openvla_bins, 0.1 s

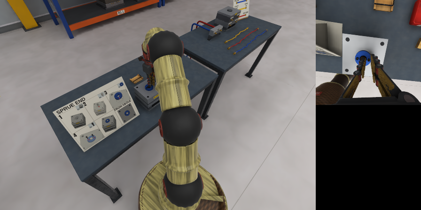R -47 -150 1060, 0 61 79, 62 -62 48, 16. Camera 910, 0 -62 -79

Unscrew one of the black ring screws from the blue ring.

128 128 128 129 129 129 0
